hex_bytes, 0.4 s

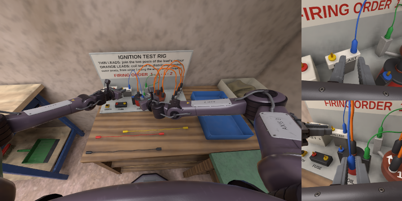R -50 479 450, -44 42 79, 88 0 48, 13. L -208 508 560, 40 42 81, 90 0 -44, 22. Base. Head -3 48. Camera 645, 0 75 66, 100 0 0

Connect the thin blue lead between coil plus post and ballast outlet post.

9386C19FE800800800FEF627731320800800800CC6800800800800800
